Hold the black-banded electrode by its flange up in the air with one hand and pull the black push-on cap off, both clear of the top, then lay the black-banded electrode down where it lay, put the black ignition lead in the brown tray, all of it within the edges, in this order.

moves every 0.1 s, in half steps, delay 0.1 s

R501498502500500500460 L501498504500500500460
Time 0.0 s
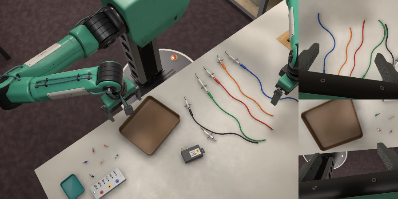C562 R447732362500600500423500437110e356697369 L586746376500600500422500437110e600703468

R501498504500500500460 L493502504500500500460
R504500505499500498460 L481506506500502500460
R506500505501500498460e505506494 L459514510500506500465
R509500503503500497464e506506492 L439520514500508500500
R514502504505500494500e506506492 L421528515501508502500
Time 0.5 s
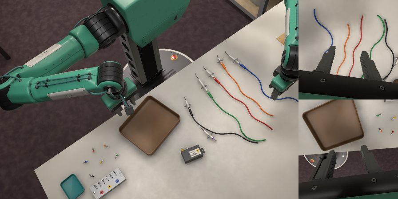C562 R448732362501600501423501437039e356698369 L580748377500600500421500439049e600704468

R514504506504500493500e505500496 L411532516501510502500
R514504506504500493500e506496498 L406534520502510501500
R516502506505500494500e507500494 L406534520502510501500
R516502506505500494500e507500494 L406536520501510502500
R516504506504500493500 L405536518501512502500
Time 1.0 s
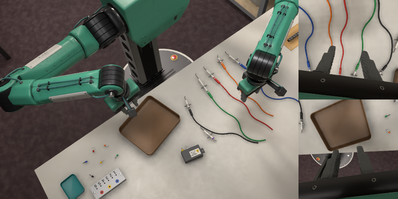C562 R452734363506600506423509437034e357698368 L555757381499600502415500447049e598708464

R516504506504500493500 L405532518502512501500
R517504508504500493500 L401534519502512501500
R516502506505500494500 L405534518501510502500
R516502506505500494500 L408534519501510502500e466512462
R516502506504500493500 L406534520501510502500e463514461
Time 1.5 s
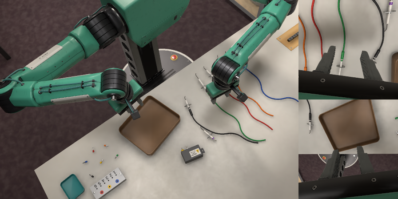C562 R456735364512599510424516437034e358698367 L529767385499600503410500456049e592713455

R514504506504500493500 L406534520501510502500e458522458
R514504506503500495500 L410532518501510502500e454522457
R514504506503500495500 L417530516502510501500e455516461
R512500505503500495500 L437522512500508500500e467514472
R507498504 L459514510500506500500
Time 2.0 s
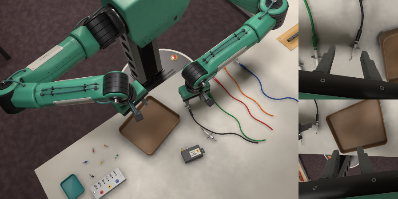C562 R460737364518597513425522438034e359699367 L506776389499600505407500464049e581717444

R506498505 L477506507
hold
L499498502
hold
hold
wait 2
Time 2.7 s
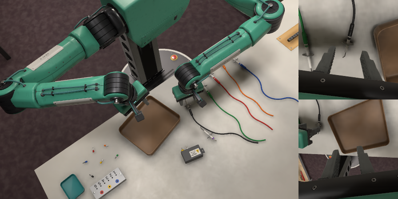C562 R461737365519597514425523438034e359698366 L501778389499600505406500466049e577718442

R500496506 L501498504
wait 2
L501498504
hold
L499500504
L499510504500502500500
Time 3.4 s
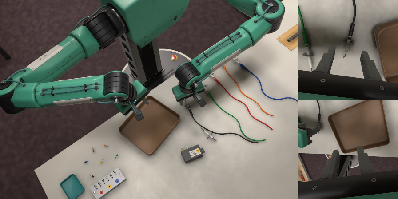C562 R461737365519597514425523438034e359698366 L501778390499600505406500466049e578718442

L499524504500504500500
L499540504501504502500
L498548507501504502500
L500544506500504500500
L499534504
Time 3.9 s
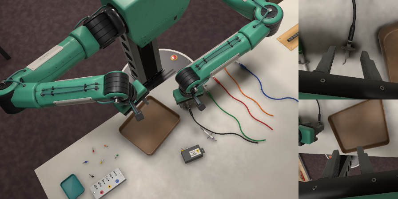C562 R461737365519597514425523438034e359698366 L501787391498600505405500469049e577723442

L499524504
L499514504
hold
hold
L501498502498500501460
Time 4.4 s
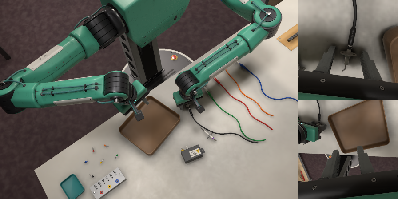C562 R461737365519597514425523438034e359698366 L501792391498600505405500470049e577727442

L501498502500500500460
L501498502500500500460
L501498502500500500490
L501498502500500500490
R506502505503502497500 L499492502500500500490
R516506506504502493500 L499484502
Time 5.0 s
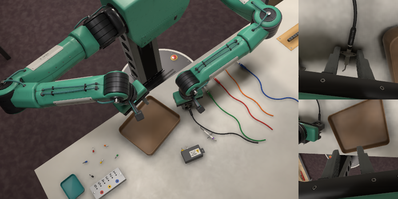C562 R461737365519597514425523438034e359698366 L501792391498600505405500470030e577727442

R530514510507500488500 L501474502497500503500
R542520515510500485500 L502466501496498507500e513484509
R551524516513502481500 L506464500493494512500
R555526515515502479500 L508466500487490519500
R555526515515502479500 L508472500484490523500
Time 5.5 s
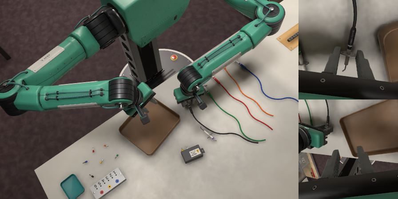C562 R470742367530593522428537442034e361699365 L501785390493600502406494468030e580724444

R555524517515502479500e517502487 L508474498483490526500
R555524517514502477500e515502487 L507474496483488528500
R555524515512502478500e519502486 L509474495483488528500
R553524516513502480500 L510474497483488528500
R553524516515502479500 L510472497483488526500
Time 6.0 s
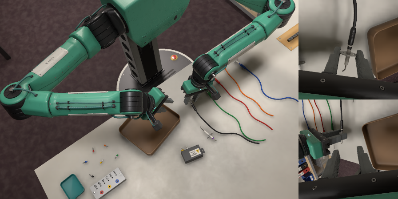C562 R485749371547582533436557449034e366700361 L503778389470594485414467461030e592729456

R554524513514502477500 L510472497483488526500
R554524513514502477500 L509472495481488527500
R552522514513502480500 L509472495483488528500
R552522514513502480500 L510472497483488528500
R543518512511502482500 L510476499485492521500
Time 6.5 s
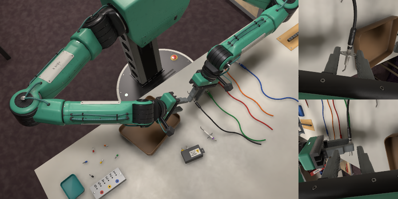C562 R499757374562566542448575459034e373704356 L506771387451580466430441460030e600738469

R530514510509502487500 L506484500489494514500
R516506506506502492500 L502490499494496508500
hold
R501498504 L501496502
hold
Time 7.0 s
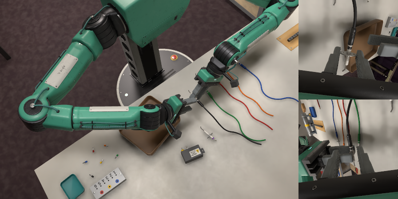C562 R507760376569556545455582465034e377708353 L507767387444571457440430462030e603743476

L501498504
R501498502
R501500502e508492498
R507504502498500499500e511494495
R516508504
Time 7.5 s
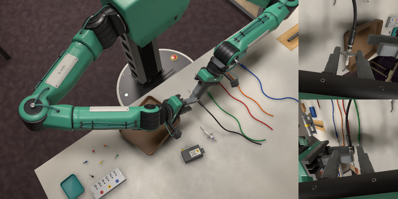C562 R507761376569556545456582465034e378707353 L508767387444571457440430462030e603743476

R523518508
R528522510498500501500
R527520515
R523518516
R517514514
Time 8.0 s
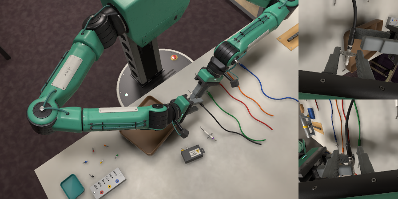C562 R514766378569557545456582464034e385707350 L508767387444571457440430462030e603743476

R511508509
R506502507
hold
hold
R499498502500500500466
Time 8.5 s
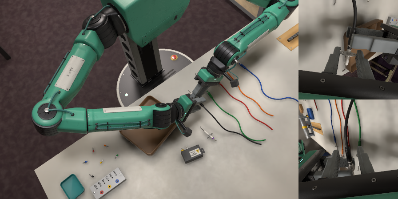C562 R516768379569557544456582464034e389707348 L508767387444571457440430462030e603743476

hold
hold
hold
hold
R502498501
R504498499
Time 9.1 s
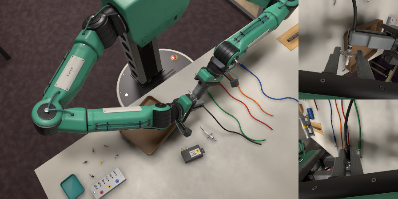C562 R516768379569557545456582464009e388707348 L508767387444571457440430462030e603743476

R506496492
R511496486
R515496479
R521496471e519498494 L495498510501502502500
R520496469
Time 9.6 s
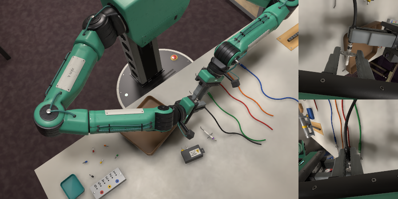C562 R518768376569557545456582464009e390708348 L508767386445571456440430462030e603742476

R515496481
R509496489 L501498502
R505498496
hold
hold
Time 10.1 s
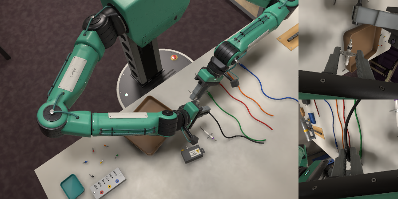C562 R521767372569557545456582464009e393708347 L508767387444571457440429462030e603743476

R500496500 L499500502
R499490490501502502500 L497504503503502495500
R500478477499504502500 L495510506505504488500e495482483
R502460470500504506500 L493518506507506481500e489472470
R503442476501506510500e501480502 L490524507512508476500
R508426493501510512500e507464504 L490528507512510471500
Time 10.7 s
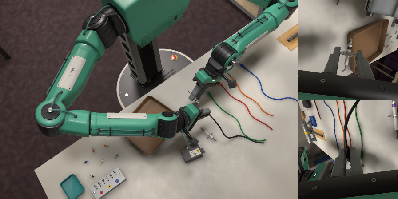C562 R521763367569558543453581465009e392706347 L507770387449576461434436461030e602739472

R512416511500512513500 L490528507514510469500
R514412525500510513500 L490528509514510469500
R514410527500510515500 L491528511512510471500
R514408525500512515500e523428516 L490528509512510471500
R514410525502512514500e525426520 L492526509514510469500
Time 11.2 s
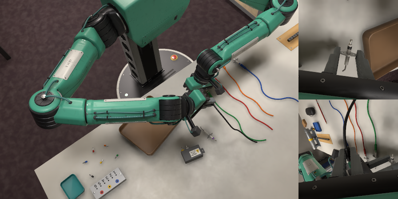C562 R524741369565566537440575471009e395691350 L504778389469592476416461462030e594731459

R512414526502510514500e525432522 L492526509514510469500
R511418524501510512500e525438522 L492526507512510469500
R510436520501508510500e520456517 L492526507513510473500
R506456515500506506500 L492524507512508476500
R504478507 L495526506508506483500
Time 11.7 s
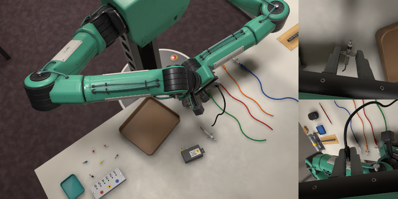C562 R527719375560573532429567478009e400673356 L501786390494599490406491467030e583725446

L497522503503504491500
L499518502
L501512504
hold
hold
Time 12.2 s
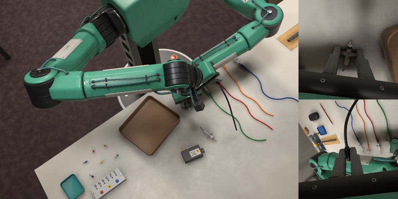C562 R528716376560574531428567479009e401672357 L501792391502600494405500470030e578725443

hold
hold
L501498502500500500515
hold
hold
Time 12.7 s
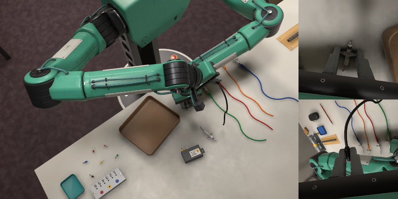C562 R527716376560574531429567479009e401672357 L501792391502600494405500470030e578726443

hold
hold
hold
hold
R497498505499502502500 L499490502
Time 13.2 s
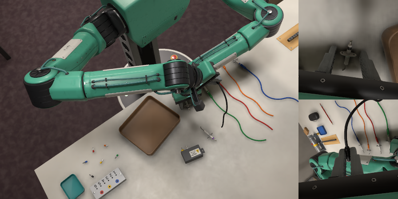C562 R528716376560574531429567479009e401672357 L501792391502600494405500470045e578726443

R494498508500504506500 L499478504
R486500510501506510500 L506464513
R479500514502510514500e503494503 L517452522e522470517
R470500517501516518500e494476514 L535450540e539466532
R463502521500520523500e493472519 L552456557
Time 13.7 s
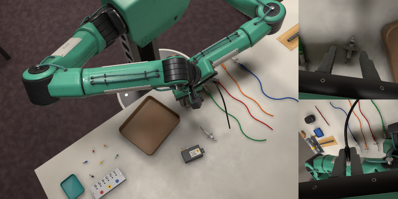C562 R525716377556578529423562483009e400670358 L502785393502600494405500470045e580721444

R459500525502522527500e495474518 L564460569
R459502525502522529500 L567462572500498500500
R457502523502522529500e501474518 L569462571
R455502526502522529500e503484512 L567464572
R455500524502522529500e505486509 L565464571
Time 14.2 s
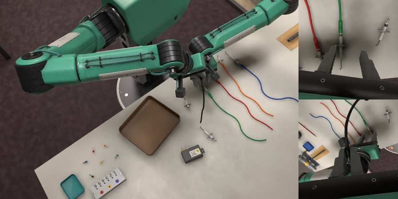C562 R514717382541589520409541501009e398662364 L519775410502600493405500469045e597715462

R455500524502522529500e507486508 L565464571
R454500526502522529500e507492504 L556470561
R455500526502522529500e510490505 L540478542500500500500
R455500524502522529500e510490505 L524488524
R453500524502522529500e511496501 L510496512
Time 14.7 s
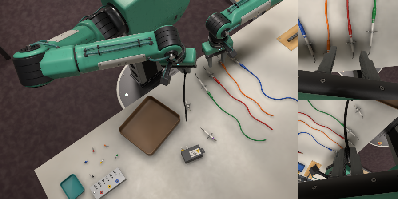C562 R501718389520597516404516522009e398659366 L534766426502600493405499469045e609710483

R453500524502522529500e511496501
R455498526502522529500 L498498501
R456498528502522529500e511488507
R454498528502522529500e510500497
R454498526502522529500e508502498
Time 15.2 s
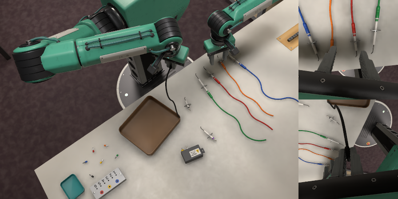C562 R489718395497599516410490542009e399656368 L535766427502600493405500469045e610710485

R455498526502522527500
R461498524503520524500
R467496522502516520500
R473498516501512516500
R483498511501508510500
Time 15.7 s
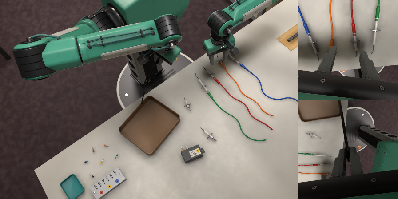C562 R478718401478595520424470558009e400655369 L535766427502600493405500469045e610710485

R490498507502504506500
hold
hold
hold
hold
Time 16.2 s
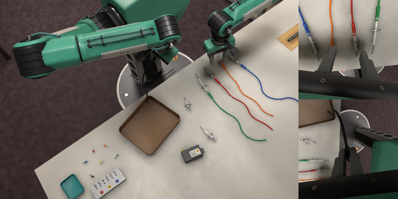C562 R476717403473594522428465560009e399654369 L535766427502600493405500469045e610710485

hold
hold
hold
hold
hold
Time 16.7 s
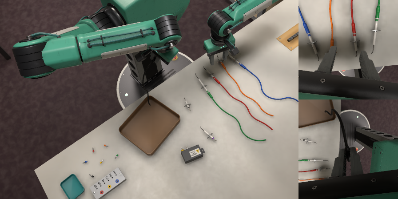C562 R476717403473594522428466560009e400654369 L535766427502600493405500469045e610710485

hold
hold
hold
hold
hold
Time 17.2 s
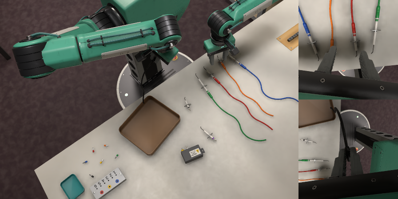C562 R476717403473594522428466560009e400654369 L535766427502600493405500469045e610710485

hold
hold
hold
hold
hold
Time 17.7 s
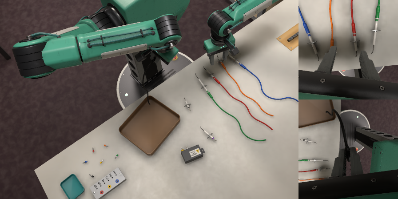C562 R476717403473594522428466560009e400654369 L535766427502600493405500469045e610710485

hold
hold
hold
hold
hold
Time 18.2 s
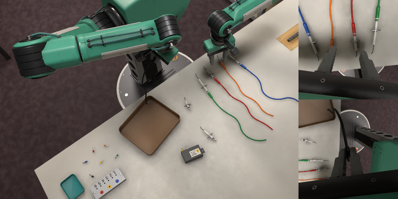C562 R476717403473594522428466560009e399654369 L535766427502600493405500469045e610710485

hold
R505504494
R509510487
R511528486
R507548489
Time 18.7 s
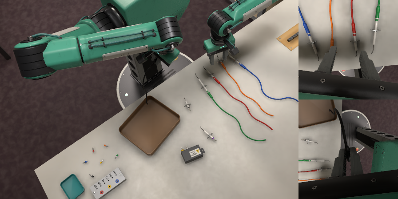C562 R477719401473594522428465560009e400655369 L535766428502600493405500469045e610710485

R498564492499500498500e509518483
R488574493499500496500e499522482
R471576488496500495500
R461576480494500493500
R462576476494500493500
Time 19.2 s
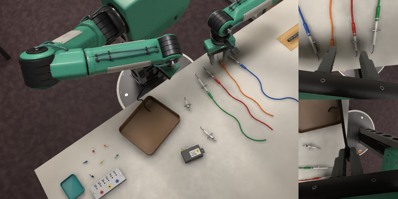C562 R475736397475594521428467561009e401661364 L535766427502600493405500469045e610710485

R472578475494500493500e473556472
R488582474494500493500e488562466
R502584470494500493500e501570462
R514580469494500493500e510566464
R519578467494500493500e516558468
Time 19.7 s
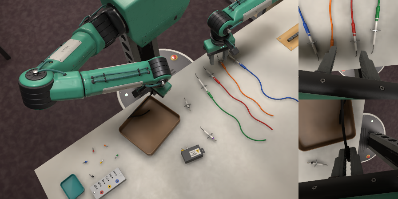C562 R469759389480597516426474562009e395677356 L535766427502600493405500469045e610710485

R523572464494500493500e519560472
R526568461494500493500e518552476
R525564464496500493500
R520560469496500495500e520544484
R514550477e512550484
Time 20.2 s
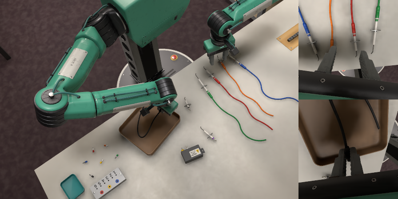C562 R475780379485598512425481563009e400691349 L535766427502600493405500469045e610710485

R506544484
R501532489
R501522496
hold
R500502500
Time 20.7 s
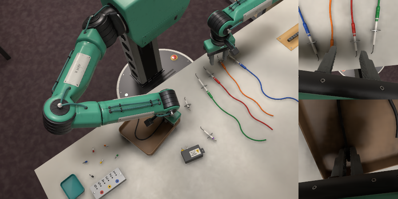C562 R477791375486598511425482563009e402700346 L535766427502600493405500469045e610710485

hold
hold
R499498502500500500517
hold
hold
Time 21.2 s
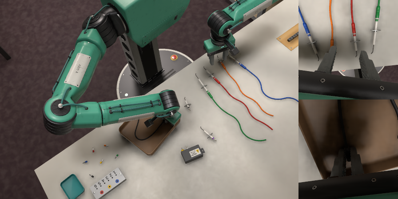C562 R477791374487598511425482563026e401700346 L535766427502600493405500469045e610710485

R501498502
R501496502
R502488501
R502478499
R504462499
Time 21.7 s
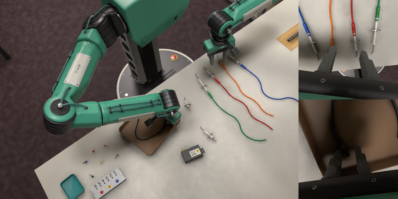C562 R478789374487598511425482563026e401699346 L535766427502600493405500469045e610710485

R504444499
R504428499e493468511
R504418499e489464512
R504414499e489466512
R502420499e491470511
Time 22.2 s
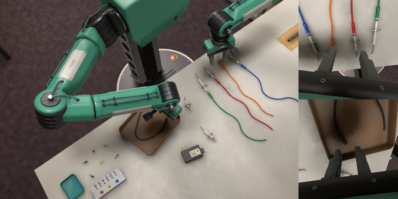C562 R479772373487599511425483563026e398693349 L535766427502600493405500469045e610710485

R500438500
R501458502
R501480502
R501492502
hold
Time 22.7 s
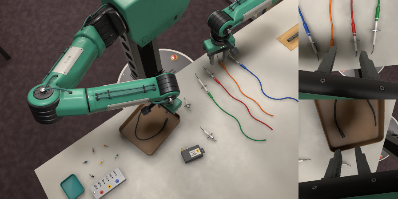C562 R479760373487598512425482563026e396687351 L535766427502600493405500469045e610710485

hold
hold
hold
hold
hold
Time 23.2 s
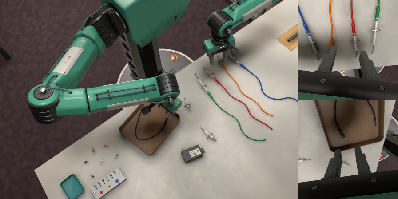C562 R479760373487598512425482563026e396687351 L535766427502600493405500469045e610710485

hold
hold
hold
hold
hold
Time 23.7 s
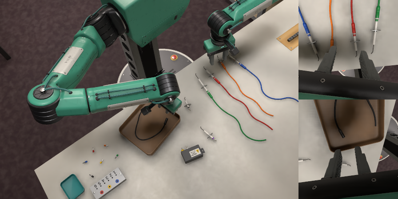C562 R479760373487598512425482563026e396687351 L535766427502600493405500469045e610710485

hold
hold
